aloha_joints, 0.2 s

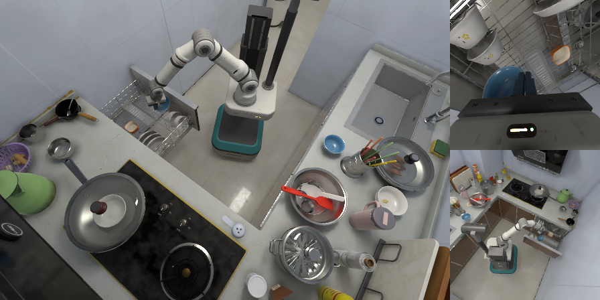R joints 67 35 101 -13 30 87, 268 -567 723, 0 -28 -96, 59 -78 22, 3. Torso joints 304. Base. Camera 979 -21 1857, -40 -4 -92, -17 98 3
[1.178, 0.617, 1.759, -0.225, 0.517, 1.515, 0.03, 0.304, 0.000, 0.000, 0.000]

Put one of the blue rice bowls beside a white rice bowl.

[1.177, 0.617, 1.762, -0.232, 0.515, 1.520, 0.00, 0.304, 0.000, 0.000, 0.000]
